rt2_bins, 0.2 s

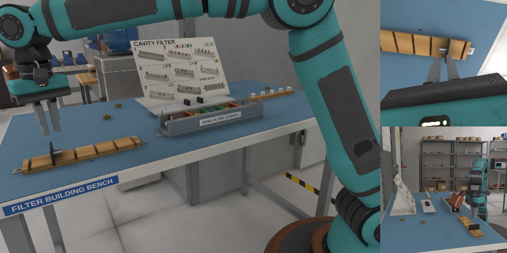R 188 807 90, 0 -1 -100, -65 76 0, 15. Camera -412 554 295, 93 -13 -36, -15 -99 -4

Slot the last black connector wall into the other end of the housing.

0 127 131 121 129 128 87 221
